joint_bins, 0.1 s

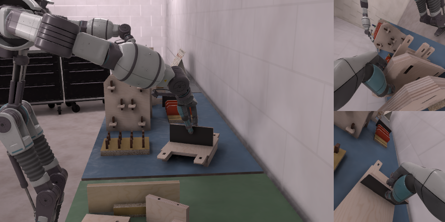R joints 96 59 -107 84 116 -34 -62, 751 -366 119, 19 -9 -98, 41 91 0, 4, tips 22 46 153, 33 70 154, 10 70 154. L joints 123 98 -117 97 129 -61 -114, 531 607 269, 50 0 -87, 0 100 0, 34, tips 21 -31 153, 33 -86 154, 9 -86 154. Torso joints 542. Base. Camera 560 -1707 565, 6 96 -26, 100 -7 -1

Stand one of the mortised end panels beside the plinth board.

128 128 128 128 128 128 128 0 128 128 128 128 128 128 128 128 128 128 128 128 128 128 128 128 58 128 127 128 128 129 128 128 129 128 128 128 128 128
